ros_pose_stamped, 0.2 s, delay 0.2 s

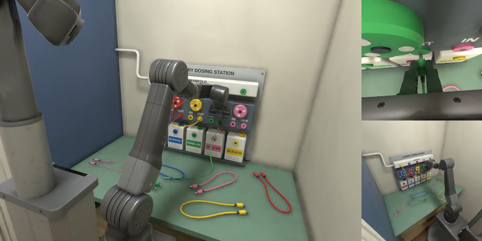R 729 -161 271, 55 -1 -83, -1 -100 0, 11. Base. Camera -345 -300 663, 89 31 -35, 34 -94 4
pose: {position: {x: 0.7286, y: -0.1614, z: 0.2712}, orientation: {x: 0.957, y: -0.005, z: 0.289, w: 0.002}}
gripper: {position: 0.0114}
base: {forward: 0.0000, left: 0.0000, turn_left: 0.000}

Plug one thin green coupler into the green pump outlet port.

pose: {position: {x: 0.7364, y: -0.1606, z: 0.2718}, orientation: {x: 0.957, y: -0.004, z: 0.291, w: 0.002}}
gripper: {position: 0.0000}
base: {forward: 0.0001, left: -0.0001, turn_left: 0.000}
